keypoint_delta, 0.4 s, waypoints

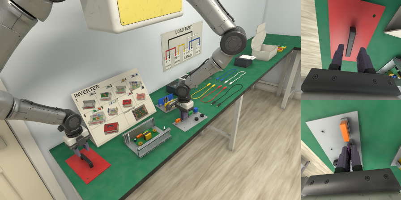R 129 658 890, 1 100 0, -60 1 80, 8. L -375 613 629, 1 100 -1, 68 0 73, 34. Base. Camera 694, -5 52 86, 100 10 0

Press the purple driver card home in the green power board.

R480447482495500506504500494 L500500500
